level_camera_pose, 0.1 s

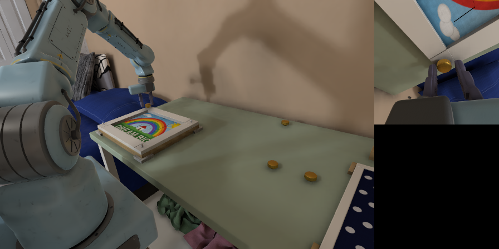R -192 285 874, 0 100 0, -92 0 -38, 31. Base. Camera 341, -4 42 91, 100 10 0
R452571469500600500408500462031 B500500500

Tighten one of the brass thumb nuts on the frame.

R451571470500600500436500423039
